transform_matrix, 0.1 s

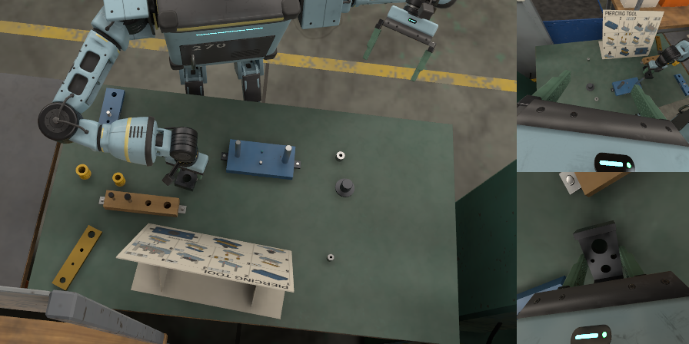R 386 -155 888, 0 0 -100, -46 -89 0, 56. L 348 347 1309, 63 -46 -62, -62 -78 -6, 110. Base. Camera 931 -120 2349, -33 11 -94, 16 99 5
right matrix: 0.889 -0.457 0.002 0.386 -0.457 -0.889 0.000 -0.155 0.002 -0.001 -1.000 0.888; gripper: 0.056
left matrix: 0.458 -0.623 0.635 0.348 -0.422 -0.780 -0.462 0.347 0.783 -0.056 -0.620 1.309; gripper: 0.110
base: 0.000 0.000 0.000

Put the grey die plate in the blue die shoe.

right matrix: 0.966 -0.260 0.001 0.385 -0.260 -0.966 -0.001 -0.137 0.001 0.000 -1.000 0.934; gripper: 0.046
left matrix: 0.457 -0.623 0.635 0.347 -0.421 -0.781 -0.462 0.348 0.783 -0.056 -0.619 1.309
